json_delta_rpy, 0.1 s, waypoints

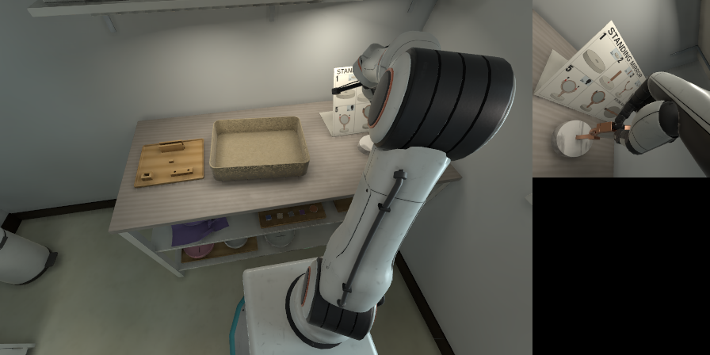R 648 -381 1025, -6 -49 -87, 92 -36 14, 0, tips 13 53 175, 23 82 178, 9 64 89, -14 62 79, -32 60 72. Base. Camera 14 143 1526, 59 -10 -80, -16 -99 0

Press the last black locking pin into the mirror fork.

{"arm": {"position": {"x": 1.0, "y": -3.6, "z": 8.2}, "rotation": {"roll": 1.9, "pitch": -0.3, "yaw": 0.4}, "thumb": {"thumb_x": 4.9, "thumb_y": 8.6, "thumb_z": -2.6}, "index": {"index_x": 1.2, "index_y": -8.6, "index_z": -3.0}, "middle": {"middle_x": -0.1, "middle_y": 0.2, "middle_z": 0.2}, "ring": {"ring_x": -0.2, "ring_y": 0.3, "ring_z": -0.2}, "little": {"little_x": 0.6, "little_y": 0.0, "little_z": -0.2}}, "base": {"forward": 0.1, "left": 0.0, "turn_left": 0.0}}
